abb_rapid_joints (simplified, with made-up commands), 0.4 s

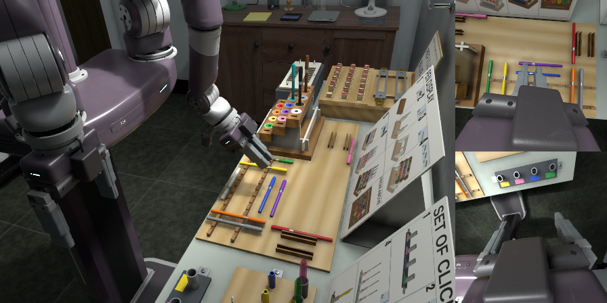R joints 39 2 14 135 0 28 -39, 251 -342 1094, 0 0 -100, 0 -100 0, 94. L joints -28 26 65 101 25 -53 -2, 389 100 905, 66 3 -75, -8 -99 -12, 16. Torso joints 816. Base. Camera 612 -634 1459, -33 76 -56, 93 35 -8
T_ROB_R: MoveAbsJ [38.8,2.4,14.2,135.1,-0.1,28.3,-38.7], v10, fine, tool0;
T_ROB_R: g_MoveTo 94.0;
T_ROB_L: MoveAbsJ [-27.8,26.2,64.9,101.3,25.3,-52.6,-2.0], v10, fine, tool0;
T_ROB_L: g_MoveTo 15.8;
Set_torso [815.9];
Set_base [0.0,0.0,0.0];

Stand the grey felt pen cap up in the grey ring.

T_ROB_R: MoveAbsJ [38.8,2.4,14.2,135.1,0.0,28.3,-38.8], v10, fine, tool0;
T_ROB_L: MoveAbsJ [-30.7,31.3,52.8,89.8,6.2,-5.5,20.8], v300, fine, tool0;
Set_base [0.0,-0.1,0.0];
